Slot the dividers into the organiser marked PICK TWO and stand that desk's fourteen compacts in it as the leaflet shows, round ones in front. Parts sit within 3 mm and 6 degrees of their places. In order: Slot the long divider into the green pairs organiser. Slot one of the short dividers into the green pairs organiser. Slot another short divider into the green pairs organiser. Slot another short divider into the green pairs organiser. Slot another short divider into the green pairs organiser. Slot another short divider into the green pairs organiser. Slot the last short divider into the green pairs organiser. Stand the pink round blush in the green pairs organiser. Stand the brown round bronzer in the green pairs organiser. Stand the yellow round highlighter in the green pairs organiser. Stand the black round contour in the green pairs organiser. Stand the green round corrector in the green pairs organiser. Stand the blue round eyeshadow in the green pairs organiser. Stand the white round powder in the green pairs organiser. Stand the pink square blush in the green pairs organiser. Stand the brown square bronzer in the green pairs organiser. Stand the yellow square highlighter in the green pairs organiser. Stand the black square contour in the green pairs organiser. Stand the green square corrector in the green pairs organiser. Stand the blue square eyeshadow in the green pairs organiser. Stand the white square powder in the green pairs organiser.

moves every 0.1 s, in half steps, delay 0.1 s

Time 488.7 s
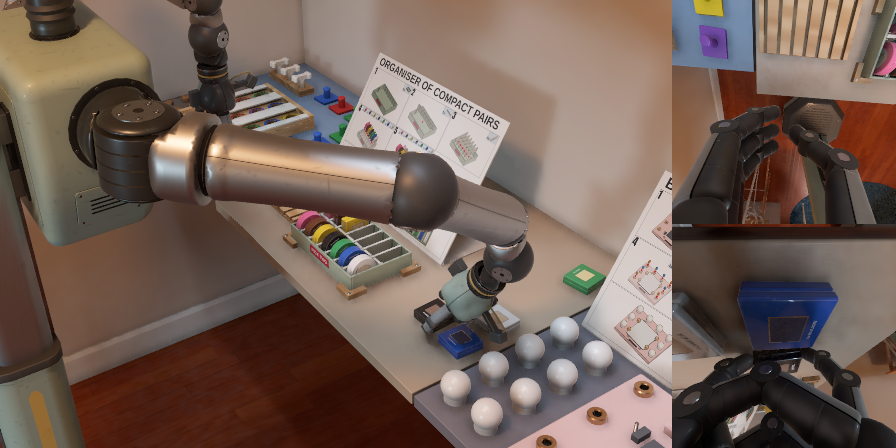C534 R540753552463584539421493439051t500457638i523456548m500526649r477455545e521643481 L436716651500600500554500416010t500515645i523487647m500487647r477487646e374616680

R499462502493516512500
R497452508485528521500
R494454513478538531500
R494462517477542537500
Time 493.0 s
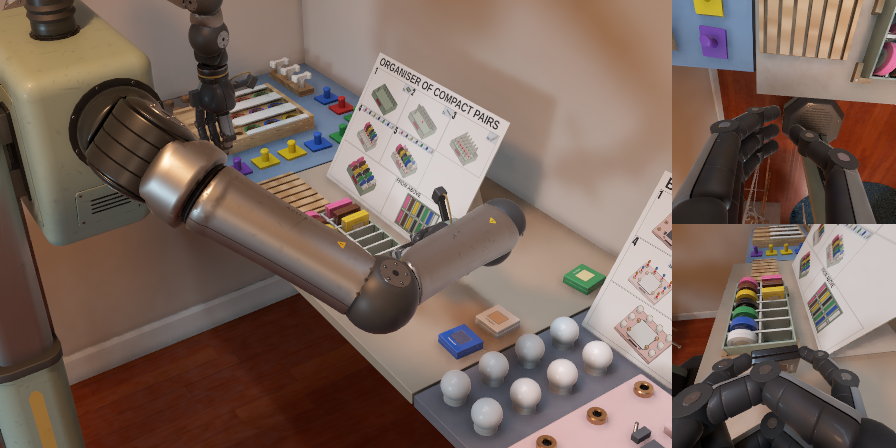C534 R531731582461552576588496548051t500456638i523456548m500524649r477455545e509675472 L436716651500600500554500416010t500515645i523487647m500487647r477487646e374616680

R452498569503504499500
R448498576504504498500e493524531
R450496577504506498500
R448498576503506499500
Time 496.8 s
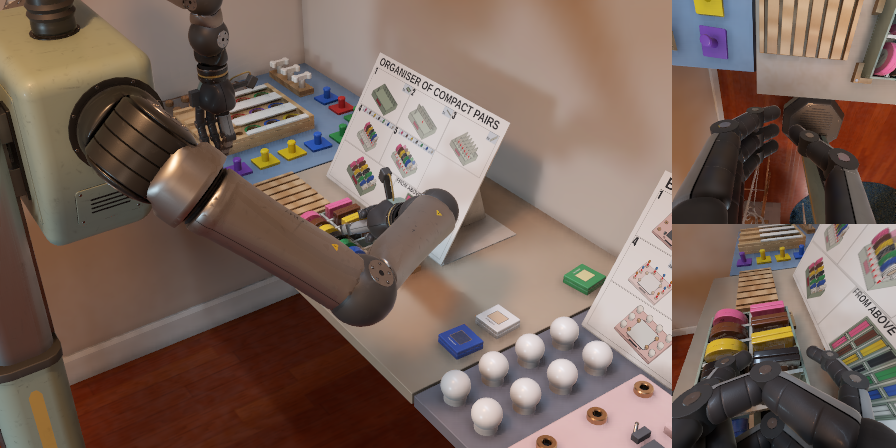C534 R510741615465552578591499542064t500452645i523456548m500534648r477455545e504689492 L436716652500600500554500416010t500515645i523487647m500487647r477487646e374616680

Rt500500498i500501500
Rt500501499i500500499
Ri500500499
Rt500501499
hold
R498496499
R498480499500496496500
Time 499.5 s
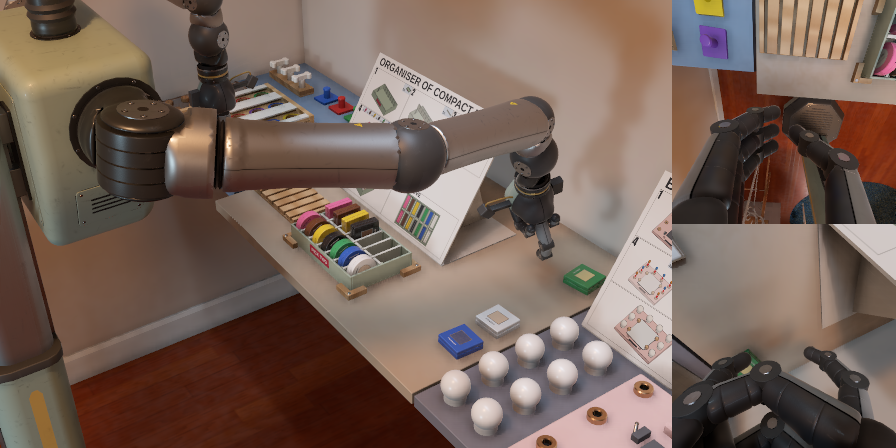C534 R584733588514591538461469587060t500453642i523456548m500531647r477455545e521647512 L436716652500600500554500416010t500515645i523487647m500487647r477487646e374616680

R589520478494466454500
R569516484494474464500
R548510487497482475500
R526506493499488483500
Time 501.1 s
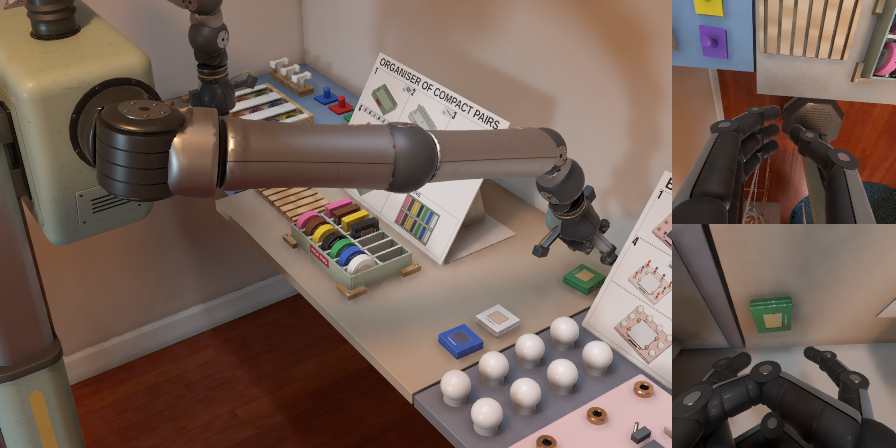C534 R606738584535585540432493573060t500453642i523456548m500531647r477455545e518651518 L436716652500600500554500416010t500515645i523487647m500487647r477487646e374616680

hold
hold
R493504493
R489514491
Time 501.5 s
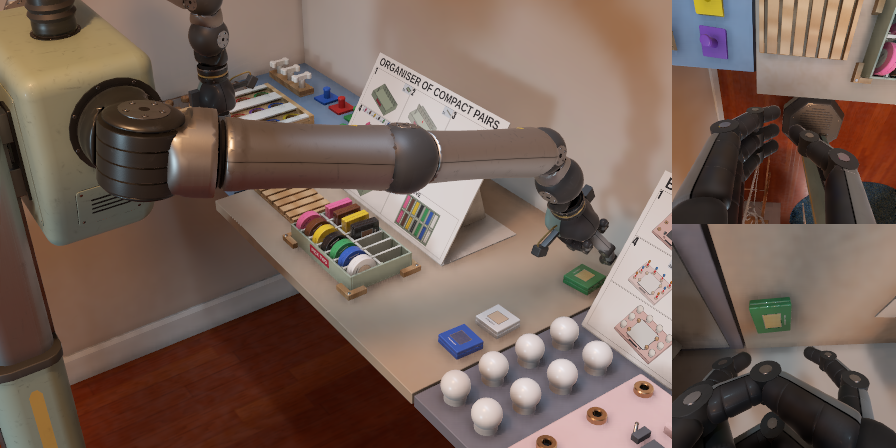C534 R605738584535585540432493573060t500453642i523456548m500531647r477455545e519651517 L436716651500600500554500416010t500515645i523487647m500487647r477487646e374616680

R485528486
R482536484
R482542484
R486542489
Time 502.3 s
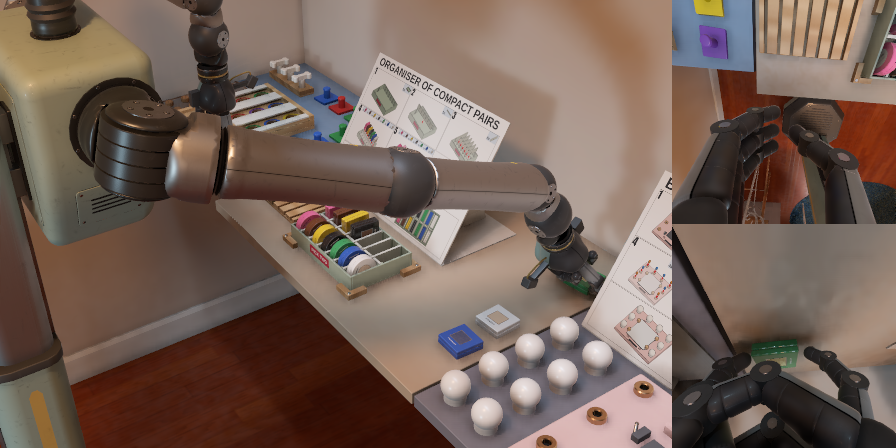C534 R602752580534585540432493573060t500453642i523456548m500531647r477455545e517659514 L436716652500600500554500416010t500515645i523487647m500487647r477487646e374616680

R497504498
hold
R495500497t500502498
Rt500500498
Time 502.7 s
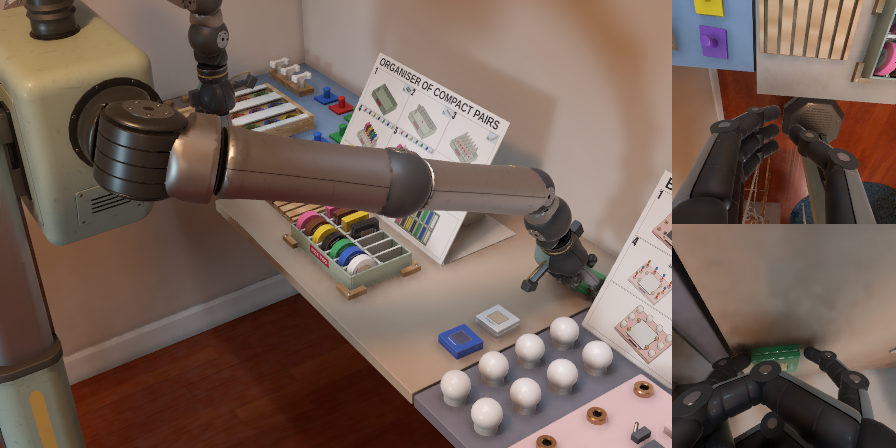C534 R602753581535585540432493573060t500453642i523456548m500531647r477455545e517660516 L436716652500600500554500416010t500515645i523487647m500487647r477487646e374616680

Rt500499498
Rt500499498
Rt500496500m500492499
Rt500504501m500490500
Rm500490500
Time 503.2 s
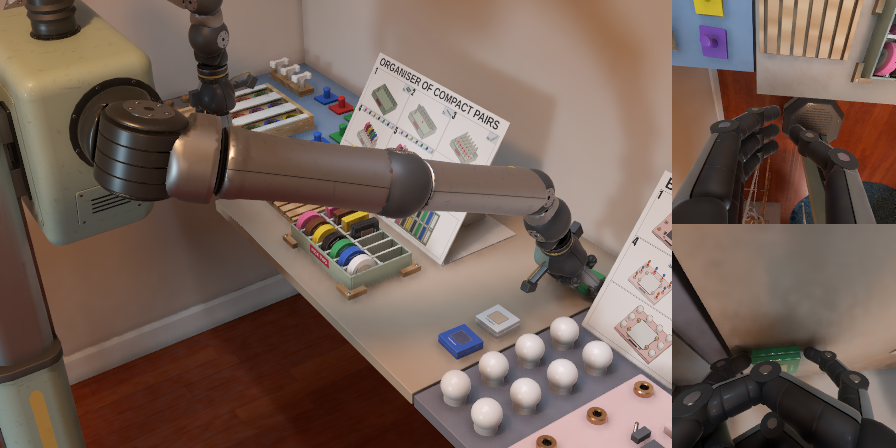C534 R602754581535585540432493573059t500453639i523456548m500530647r477455545e516660516 L436716652500600500554500416010t500515645i523487647m500487647r477487646e374616680

Rt500511501m500491500
Rt500514499m500489499
Rt500514499m500488498
hold
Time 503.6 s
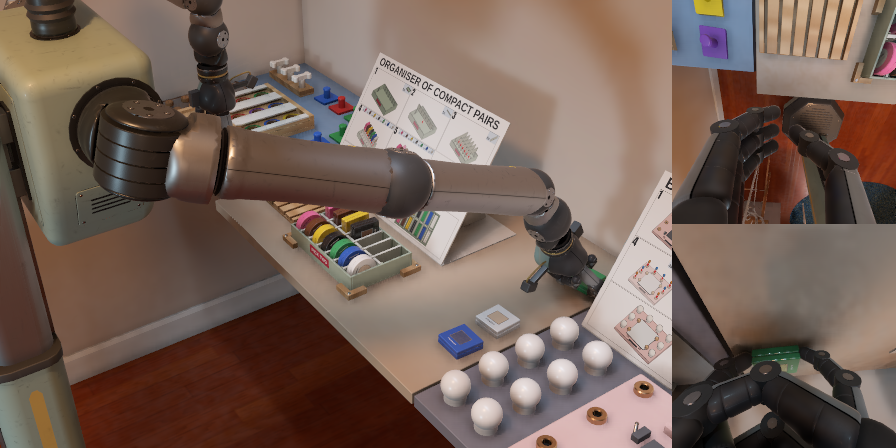C534 R602754580535585540432493573051t500456641i523456548m500525648r477455545e516660516 L436716651500600500554500416010t500515645i523487647m500487647r477487646e374616680

hold
Rt500509498
Rt500507498
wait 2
R495478497501504503500
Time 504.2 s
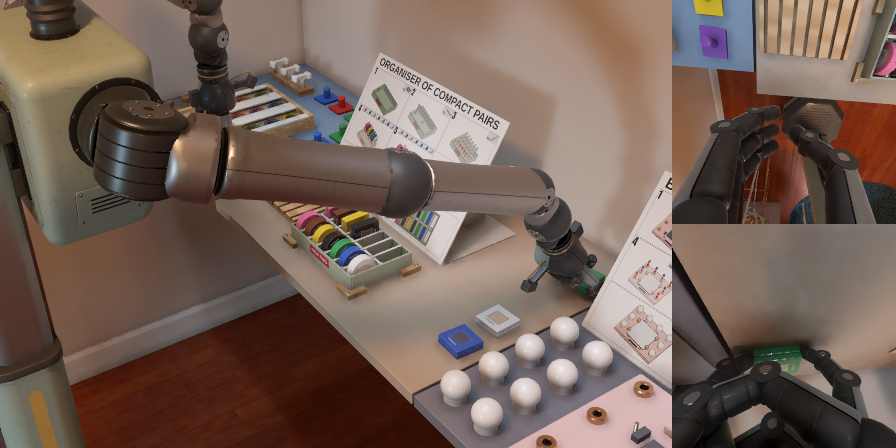C534 R602754581534585541432493573050t500458640i523456548m500526649r477455545e517660516 L436716651500600500554500416010t500515645i523487647m500487647r477487646e374616680

R493458496501508510500
R486446496503514518500e510462504
R471448498505520526500
R450456497506528536500
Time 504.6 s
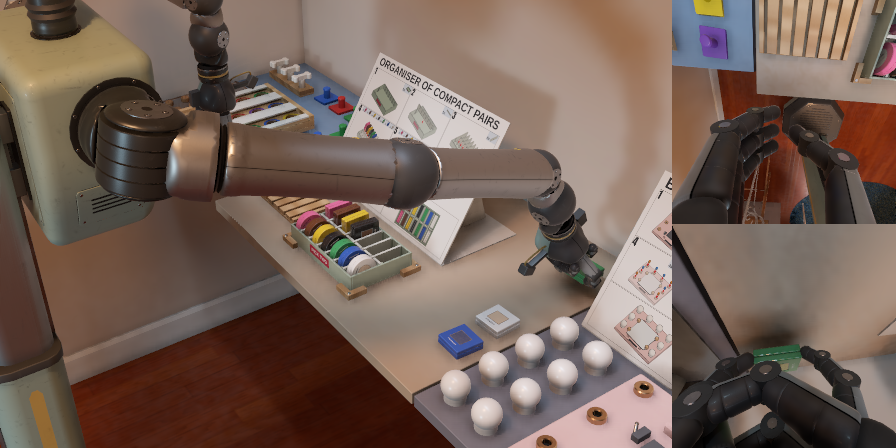C534 R600746580529587539439485578050t500458640i523456548m500526649r477455545e518655514 L436716651500600500554500416010t500515645i523487647m500487647r477487646e374616680

R431468497507534545500
R422476496507536549500
R418480496508538552500
R415482497509538553500
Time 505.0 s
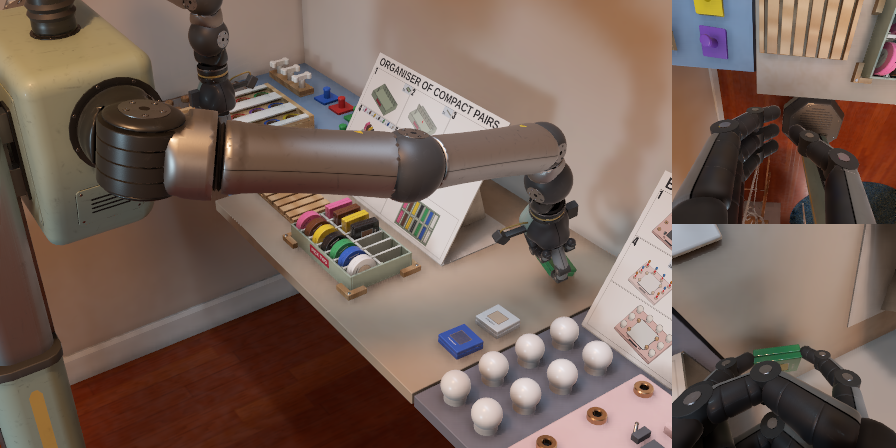C534 R586739580510592539469466589050t500458640i523456548m500526649r477455545e520650510 L436716651500600500554500416010t500515645i523487647m500487647r477487646e374616680

R415482497509538553500
R415482497508538552500
R416484495508538552500
R416484495509538553500
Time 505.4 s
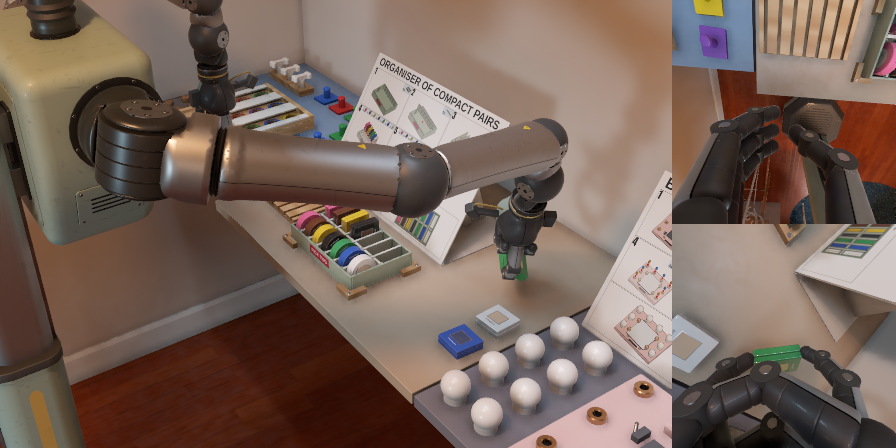C534 R568735580487589544511457589050t500458640i523456548m500526649r477455545e521652504 L436716651500600500554500416010t500515645i523487647m500487647r477487646e374616680

R414484494509538553500
R413484495509538553500
R415484497509538553500e483540437
R418486496509538553500e478544437
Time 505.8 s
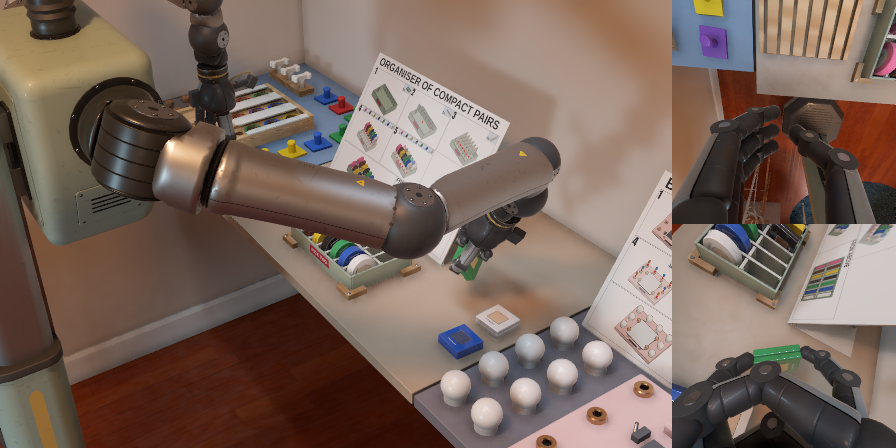C534 R550732580470577556551464578050t500458640i523456548m500526649r477455545e519660491 L436716651500600500554500416010t500515645i523487647m500487647r477487646e374616680

R423490495510538551500
R434496496510536549500
R448502496507532545500
R466504498508524533500
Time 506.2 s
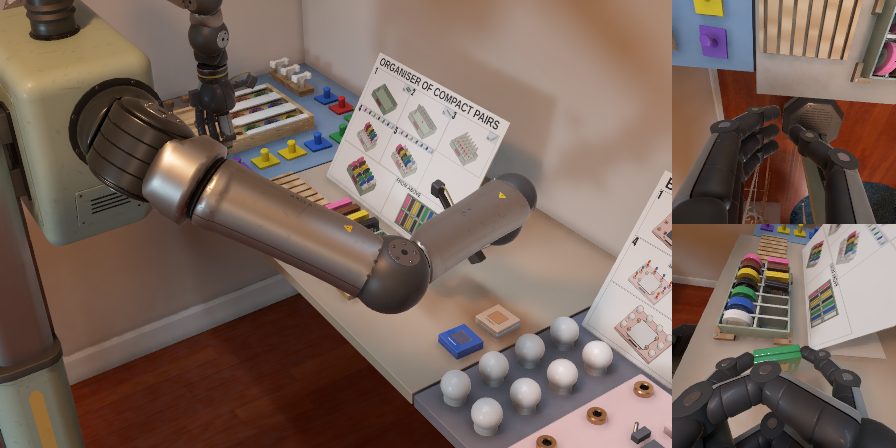C534 R534730579462561570580485557050t500458640i523456548m500526649r477455545e513670476 L436716651500600500554500416010t500515645i523487647m500487647r477487646e374616680

R483506497504514519500
R493504500504506509500
R497502501502502504500
R498502499501502503500
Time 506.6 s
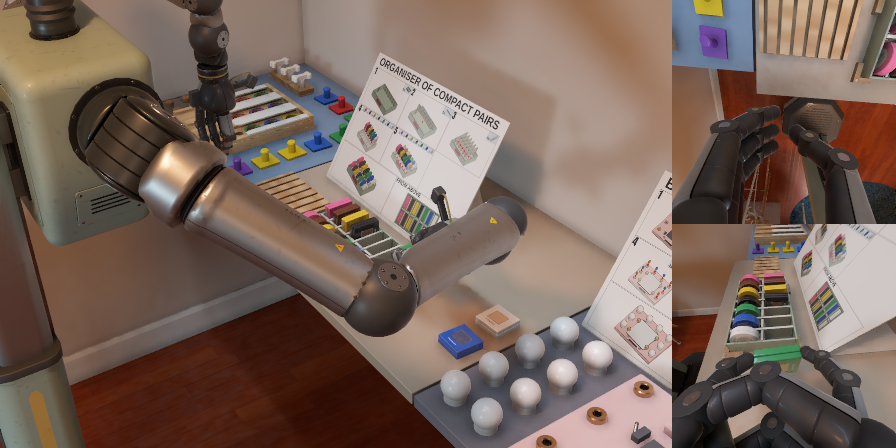C534 R531731579461554575587495549050t500458640i523456548m500526649r477455545e509675472 L436716651500600500554500416010t500515645i523487647m500487647r477487646e374616680

hold
hold
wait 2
R497500501500502500500
hold
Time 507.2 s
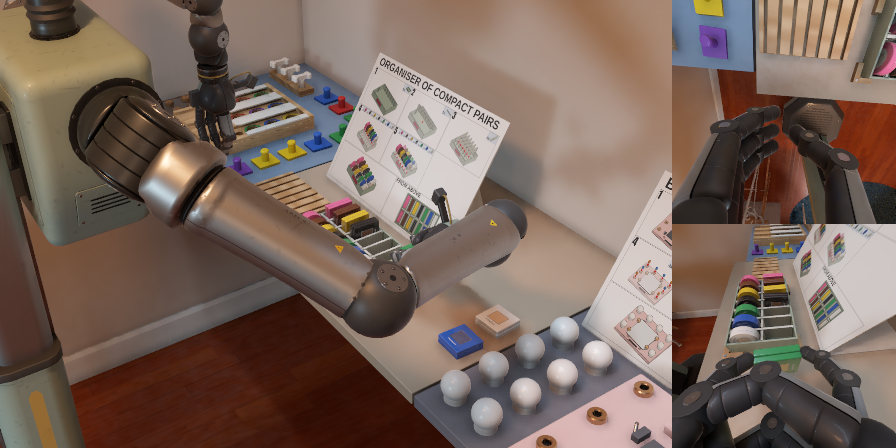C534 R531731579461553575587496548050t500458640i523456548m500526649r477455545e509676472 L436716651500600500554500416010t500515645i523487647m500487647r477487646e374616680

R497498498
hold
hold
hold
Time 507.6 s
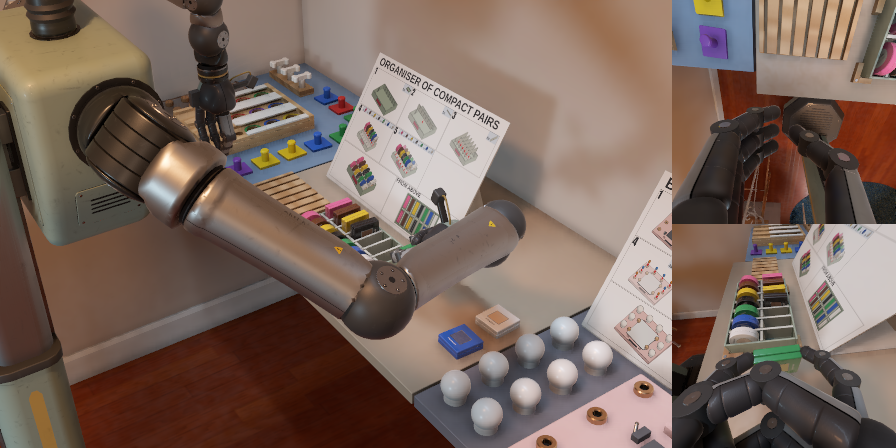C534 R531731579462553576588496548050t500458640i523456548m500526649r477455545e508676471 L436716651500600500554500416010t500515645i523487647m500487647r477487646e374616680

hold
hold
R500498500
hold
R500498500
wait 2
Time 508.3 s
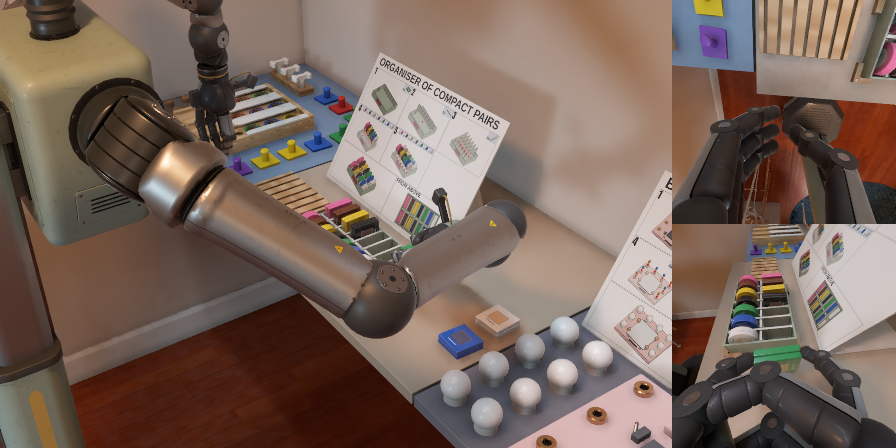C534 R532731579462553576588496548050t500458640i523456548m500526649r477455545e508676471 L436716651500600500554500416010t500515645i523487647m500487647r477487646e374616680

R487498518
R474498538503502499500
R457498561503504499500
R450500577503506499500
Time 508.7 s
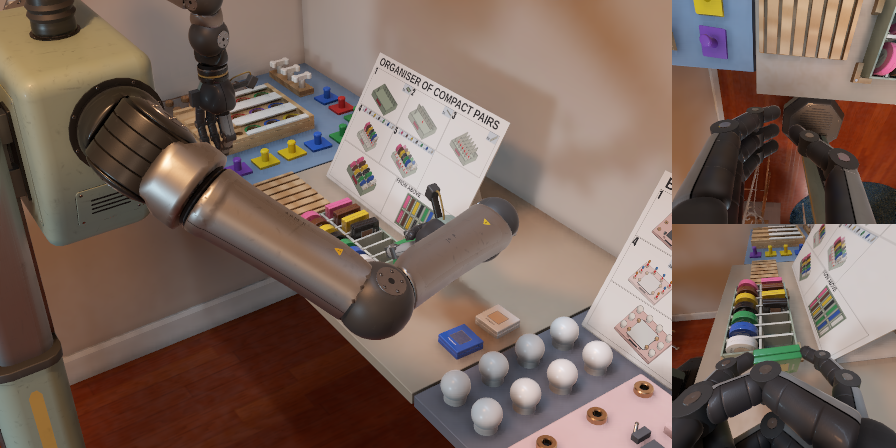C534 R528731585463553576588495547050t500458640i523456548m500526649r477455545e508678473 L436716651500600500554500416010t500515645i523487647m500487647r477487646e374616680

R444498586504506498500
R446496582
R457498565501504498500
R470498545501504498500
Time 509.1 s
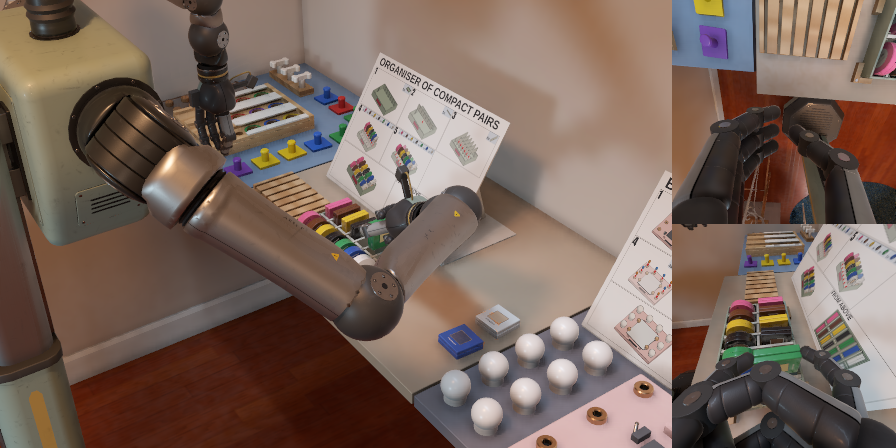C534 R517731603465551578590494544050t500458640i523456548m500526649r477455545e505685480 L436716652500600500554500416010t500515645i523487647m500487647r477487646e374616680

R481498523503502499500
R492498509
R496498502
R497498501
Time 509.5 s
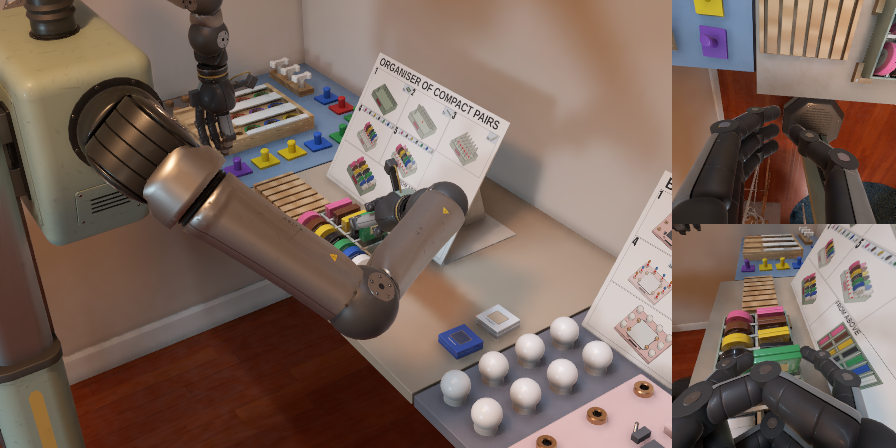C534 R514731608467551579590493542050t500458640i523456548m500526649r477455545e504687484 L436716651500600500554500416010t500515645i523487647m500487647r477487646e374616680

hold
hold
hold
R497504498498500499500
R496510500498498499500
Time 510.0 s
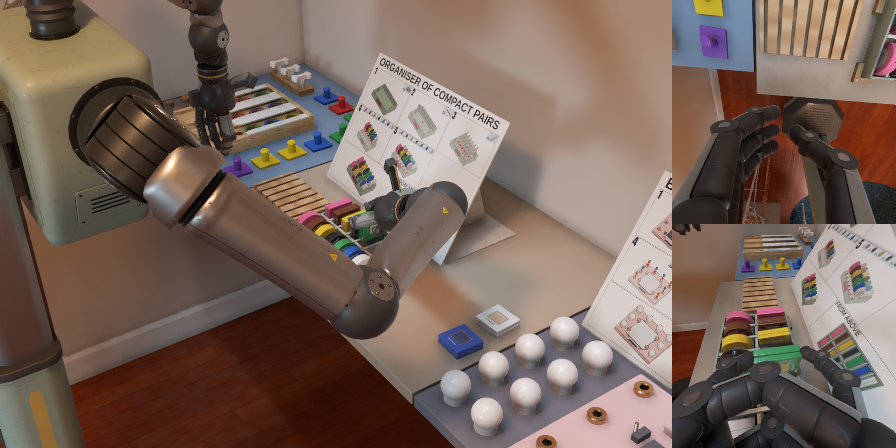C534 R514731608467551579590493542050t500458640i523456548m500526649r477455545e504687484 L436716652500600500554500416010t500515645i523487647m500487647r477487646e374616680

R497518501
R498522499
R498524499498500503500
R500524500497500505500
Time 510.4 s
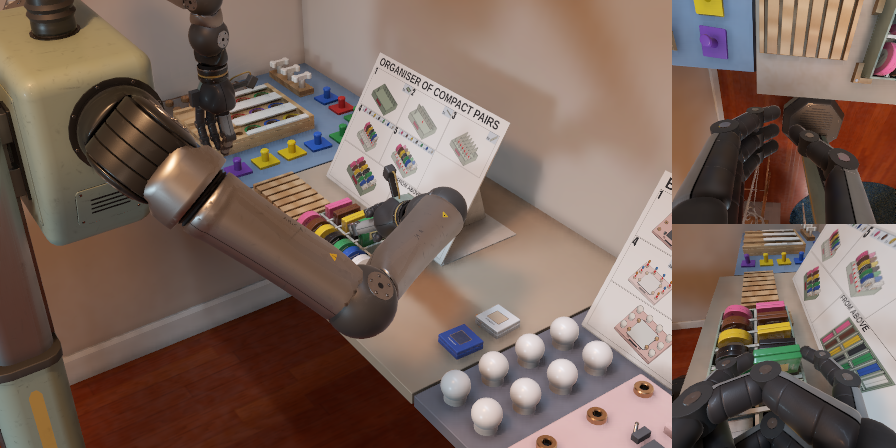C534 R513736608466552579590493543050t500458640i523456548m500526649r477455545e504688486 L436716652500600500554500416010t500515645i523487647m500487647r477487646e374616680

R501518503497500505500
R501514503498500503500
R502508501496500502500
R501506498496500502500
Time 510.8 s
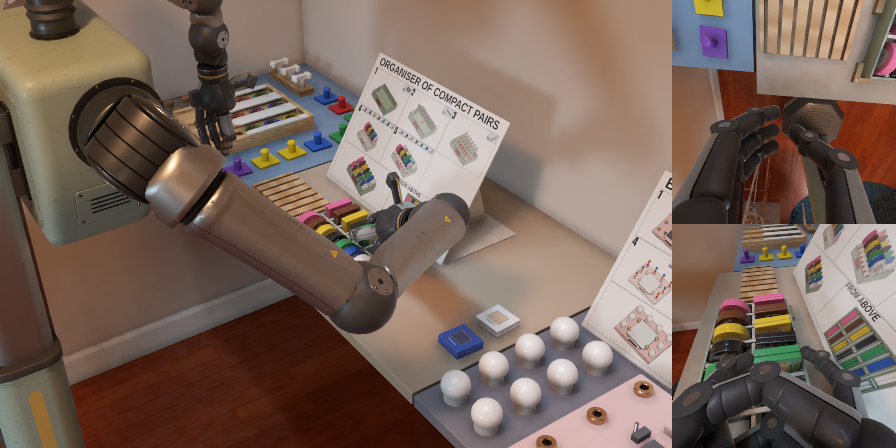C534 R514740609464552577590497544050t500458640i523456548m500526649r477455545e503689489 L436716652500600500554500416010t500515645i523487647m500487647r477487646e374616680

hold
hold
hold
R499496497
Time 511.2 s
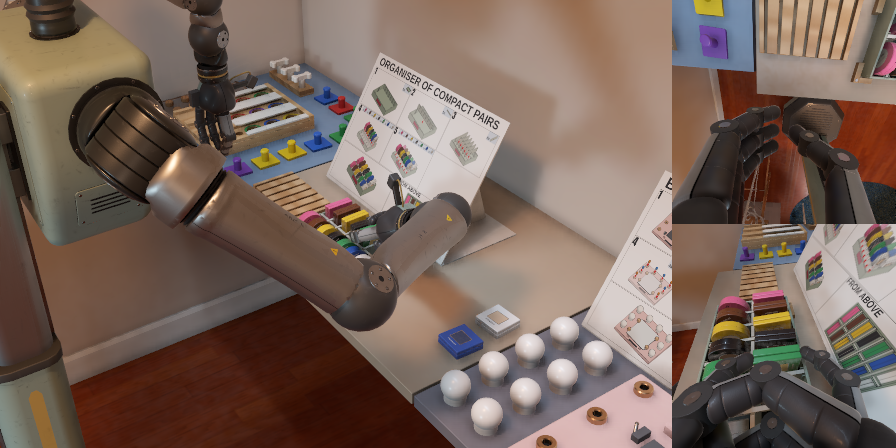C534 R514741609464553577590499544050t500458640i523456548m500526649r477455545e504688490 L436716652500600500554500416010t500515645i523487647m500487647r477487646e374616680

R499494497
R501498498
R501502498
hold
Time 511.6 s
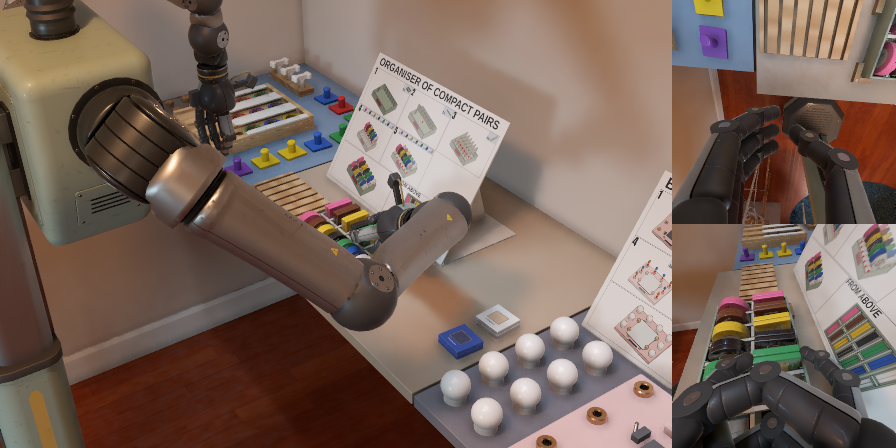C534 R514741609464553576590499544050t500457640i523456548m500525649r477455545e504688490 L436716651500600500554500416010t500515645i523487647m500487647r477487646e374616680

hold
hold
Rt500493503m500507499
Rt500491503m500506498
Rt500490503m500506498
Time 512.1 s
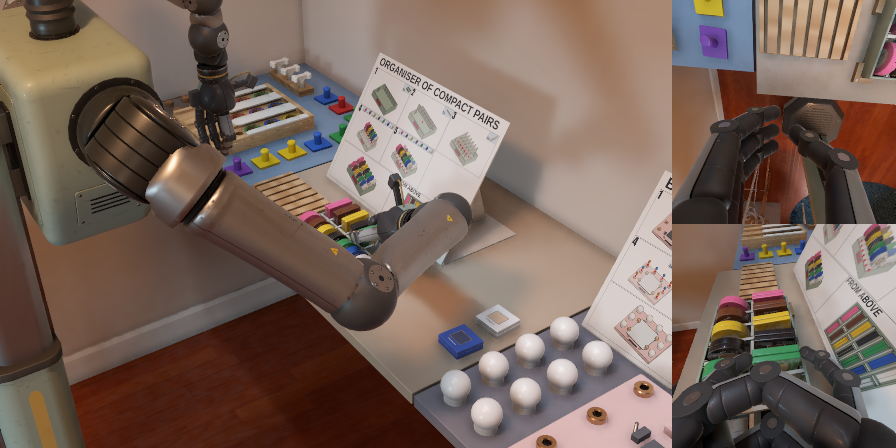C534 R514741609464553577590499544055t500454641i523456548m500527649r477455545e504688490 L436716652500600500554500416010t500515645i523487647m500487647r477487646e374616680

Rt500495501m500505498
Rt500501500m500502499
Rt500504500
Rm500499500
Rt500503499
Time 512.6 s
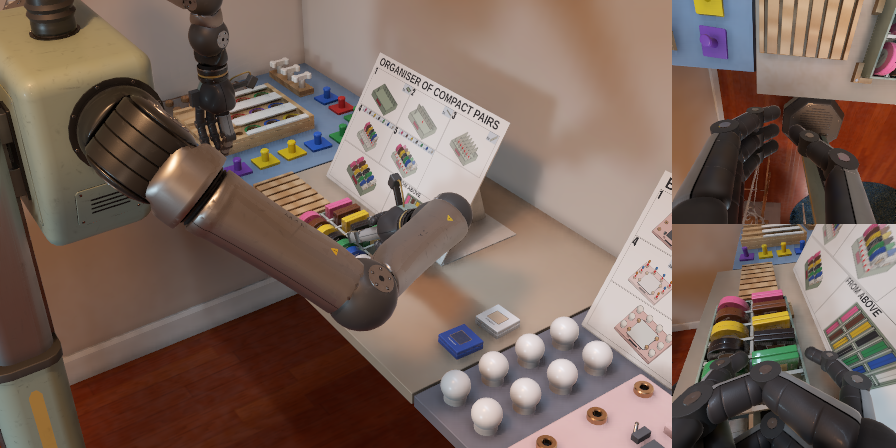C534 R514741609464553577590499544064t500450643i523456548m500532646r477455545e504688490 L436716652500600500554500416010t500515645i523487647m500487647r477487646e374616680

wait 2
R497500501496496500500t500501500
R496502502490494496500
R497504505487492494500
R499504506484492495500
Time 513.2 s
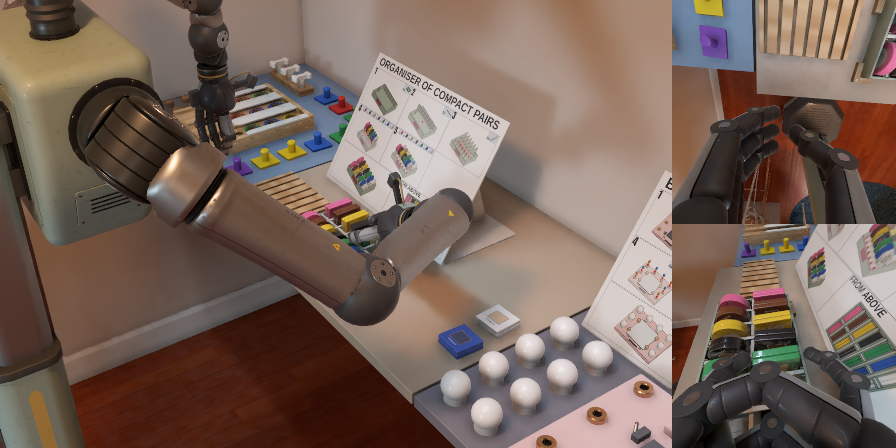C534 R514742609462556574589499546061t500452642i523456548m500531647r477455545e505687492 L436716651500600500554500416010t500515645i523487647m500487647r477487646e374616680

R497502505486492496500
R498500503490494496500t500501499
Rt500501498
R498498499t500499498
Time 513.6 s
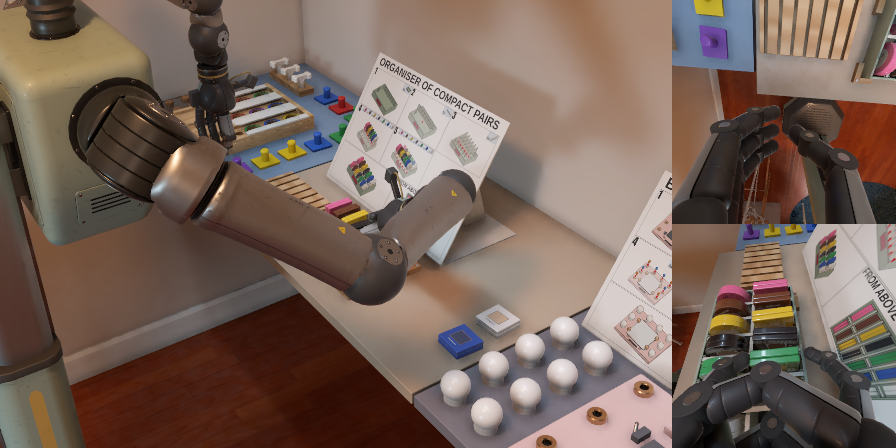C534 R513743610460564566586501551061t500453642i523456548m500531647r477455545e508684498 L436716652500600500554500416010t500515645i523487647m500487647r477487646e374616680

Rt500498497
hold
R498498499t500501500
Rt500502502e507492504
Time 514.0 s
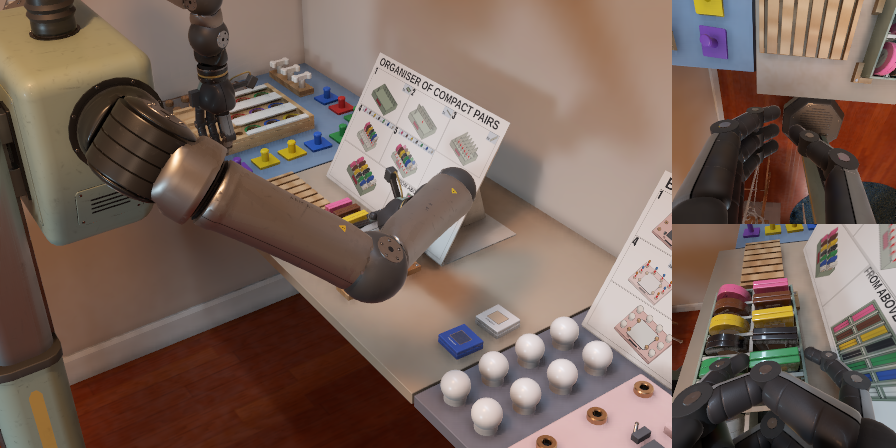C534 R513743610460564566586501551062t500451639i523456548m500531647r477455545e508683499 L436716651500600500554500416010t500515645i523487647m500487647r477487646e374616680

Rt500502503
Rt500500502
Rt500502502
Rt500504500
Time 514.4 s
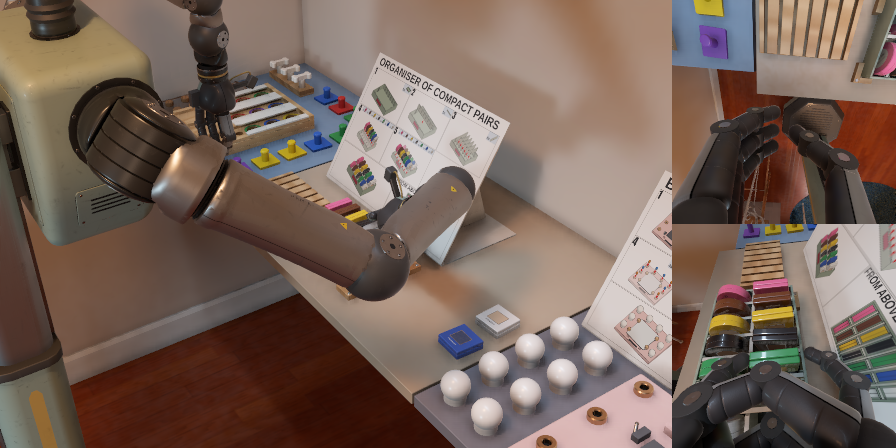C534 R513743611460564566586501551061t500452642i523456548m500531647r477455545e508682498 L436716652500600500554500416010t500515645i523487647m500487647r477487646e374616680

Rt500501500
R499500497t500503498
Rt500500498
Rt500499498
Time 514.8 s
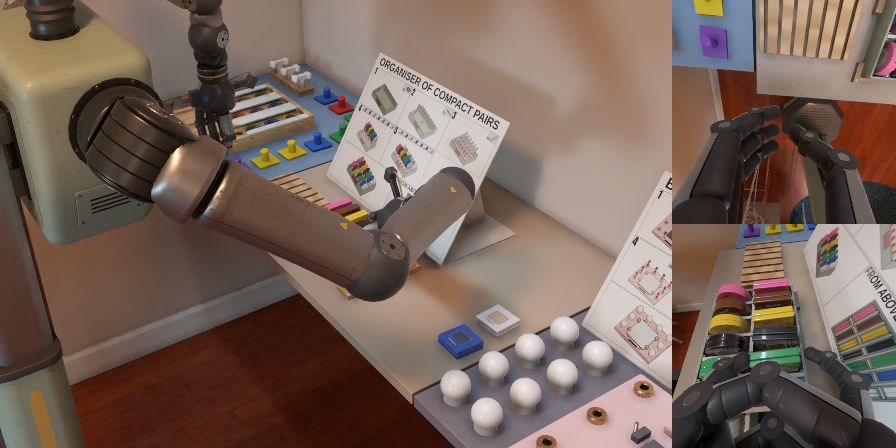C534 R513743610460564566586501551060t500454641i523456548m500531647r477455545e508683498 L436716652500600500554500416010t500515645i523487647m500487647r477487646e374616680

R501498498t500499498
Rt500500498
Rt500499501m500490500
Rt500507500
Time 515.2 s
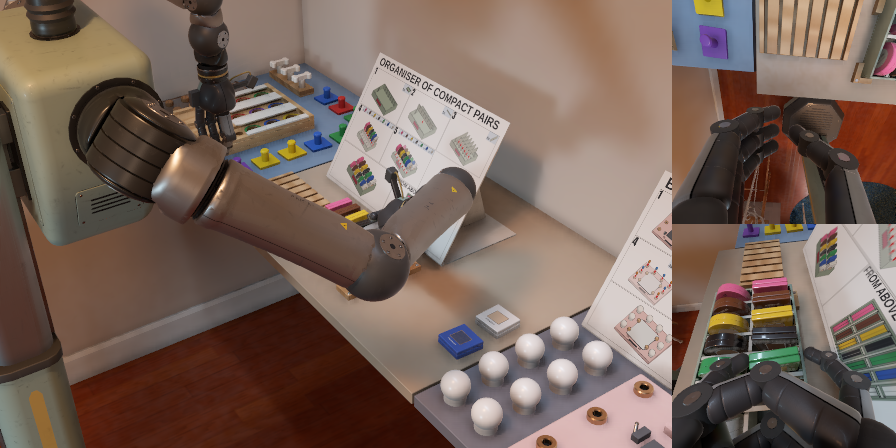C534 R514743610460564566586501551061t500452639i523456548m500531647r477455545e508682498 L436716652500600500554500416010t500515645i523487647m500487647r477487646e374616680

Rt500512500m500490500
Rt500510501
Rt500511500m500491499
Rt500512500m500488498
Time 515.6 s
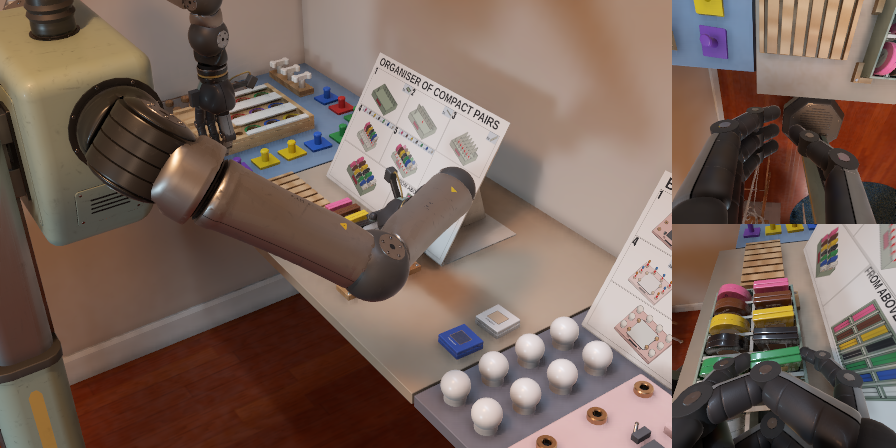C534 R513743610460564566586501551051t500456640i523456548m500525647r477455545e508683498 L436716651500600500554500416010t500515645i523487647m500487647r477487646e374616680

Rt500513499m500487497
Rt500512499m500485496
Rt500511499
Rt500510499
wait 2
Rt500500499m500494499
Rt500501500
Rt500501500
hold
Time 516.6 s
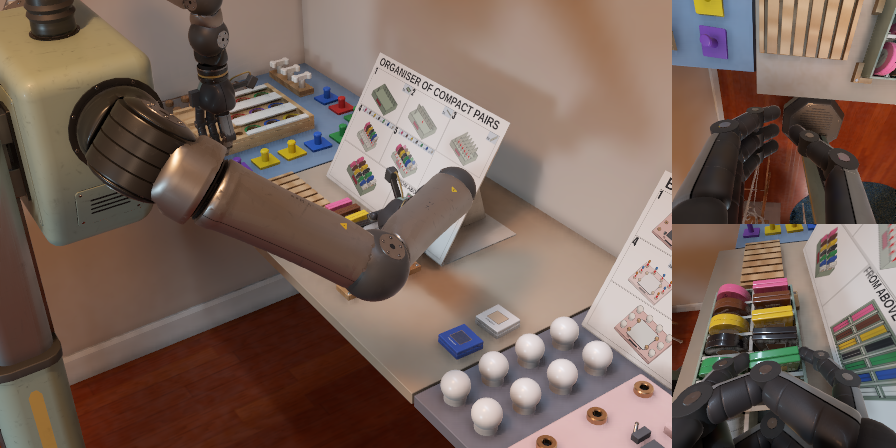C534 R514743610460564566586501551052t500454641i523456548m500523648r477455545e508682498 L436716652500600500554500416010t500515645i523487647m500487647r477487646e374616680

Rm500494499
Rt500503500
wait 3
R496496495500504500500
R495494492500508500500
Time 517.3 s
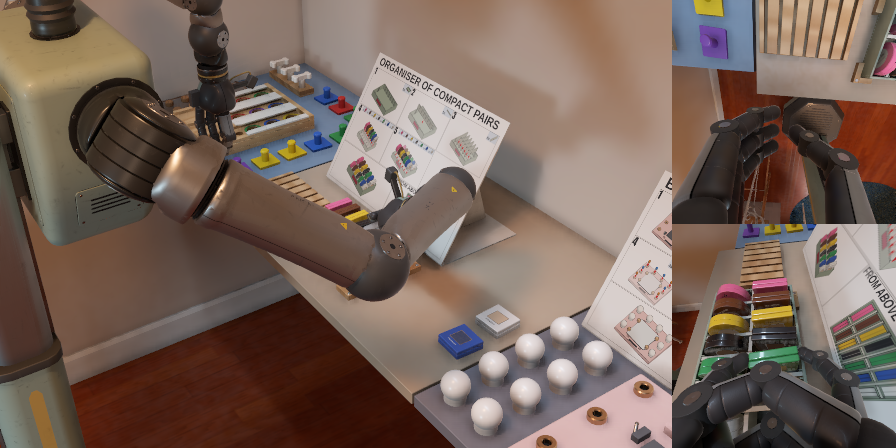C534 R514743610460564566586501551052t500453641i523456548m500523648r477455545e508682498 L436716652500600500554500416010t500515645i523487647m500487647r477487646e374616680

R498494492500508500500
R499496494500506500500
R498498496500504500500
hold
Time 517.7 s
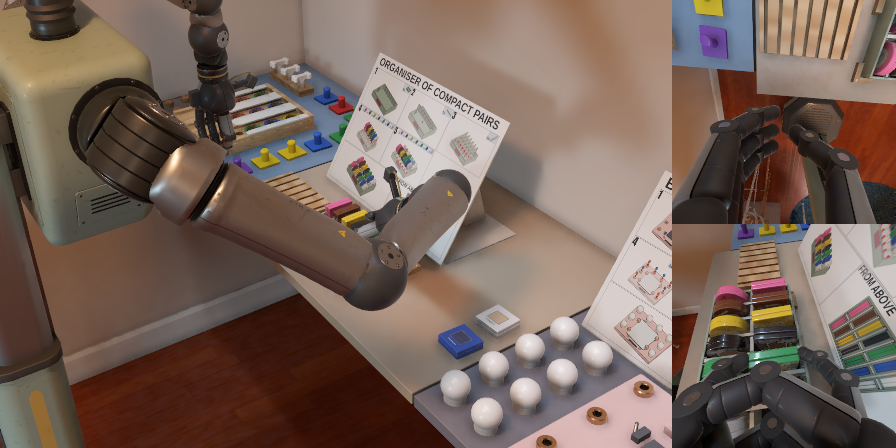C534 R513742609464564567589501546052t500453641i523456548m500523648r477455545e507684495 L436716651500600500554500416010t500515645i523487647m500487647r477487646e374616680

hold
hold
Rt500500501m500504500
hold
hold
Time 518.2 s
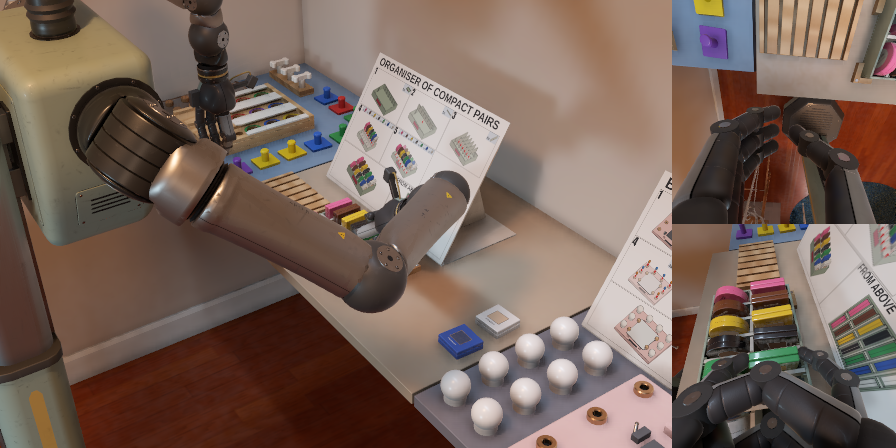C534 R513742609464564568589501546053t500453641i523456548m500523648r477455545e507684494 L436716652500600500554500416010t500515645i523487647m500487647r477487646e374616680

Rm500504500
Rm500504500
Rm500503500
Rm500501500
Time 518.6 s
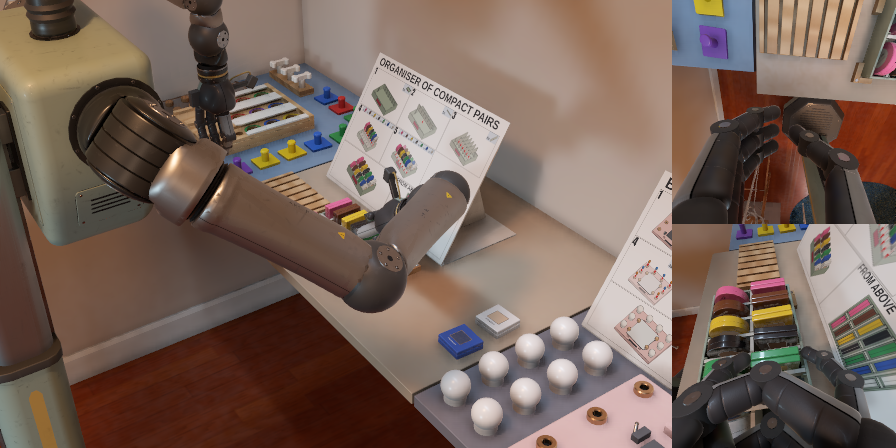C534 R513742609464564568589501546058t500453642i523456548m500528648r477455545e507684494 L436716652500600500554500416010t500515645i523487647m500487647r477487646e374616680

hold
hold
R498486499t500498501
R499476497
R501472494m500500499
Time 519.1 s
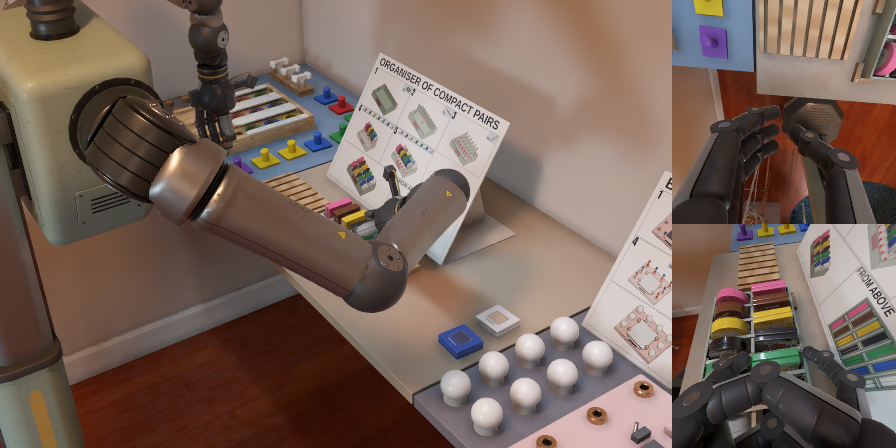C534 R513740610464564568589501546060t500452642i523456548m500530648r477455545e507684494 L436716652500600500554500416010t500515645i523487647m500487647r477487646e374616680

R504476490m500501499
R505480489
R508484484
R511486479m500501499
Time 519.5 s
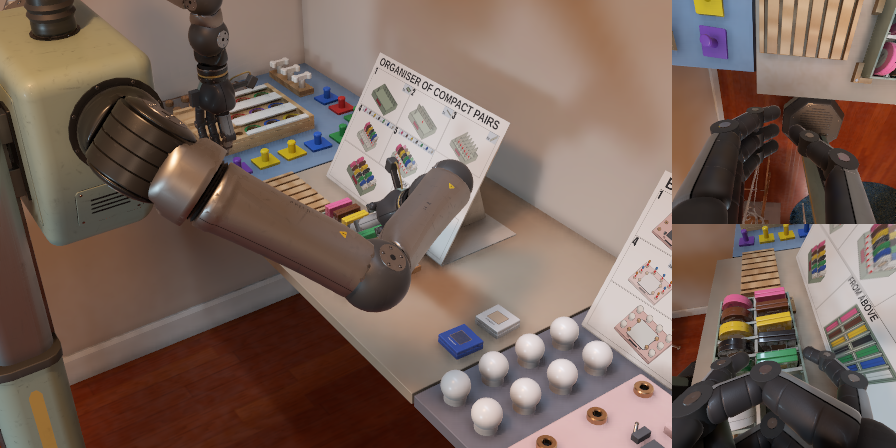C534 R514736608465564568589501546062t500450643i523456548m500530647r477455545e508682492 L436716652500600500554500416010t500515645i523487647m500487647r477487646e374616680

R513488475
R511490479
R507494485
R504496490
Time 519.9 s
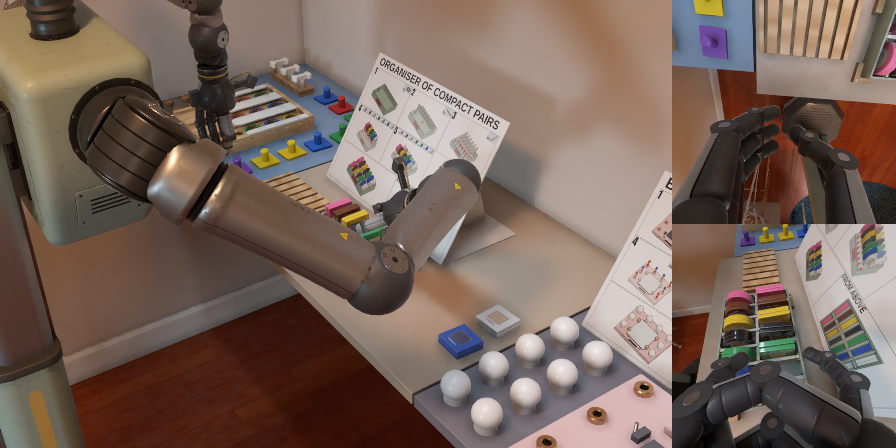C534 R517734603464564568589501546062t500450643i523456548m500531646r477455545e509681489 L436716651500600500554500416010t500515645i523487647m500487647r477487646e374616680

hold
hold
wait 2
R499482497
R499466497
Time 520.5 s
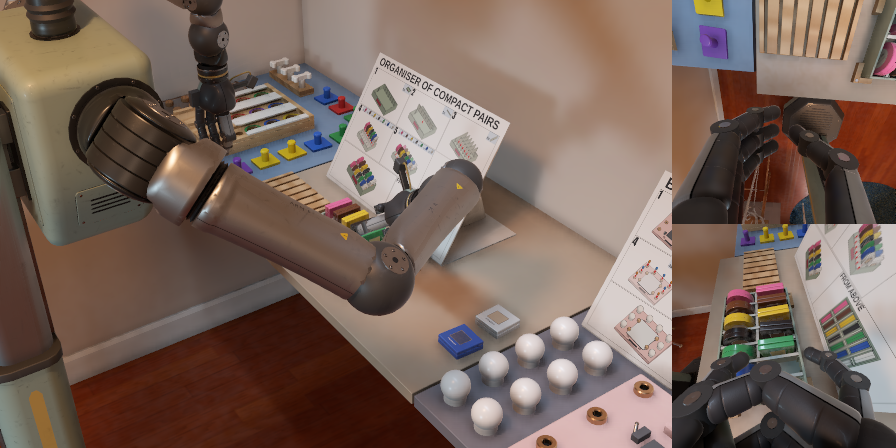C534 R518734603464564568589501546063t500450643i523456548m500531646r477455545e509681488 L436716652500600500554500416010t500515645i523487647m500487647r477487646e374616680

R498462499
R494466501
R496478502
R497492501500498500500
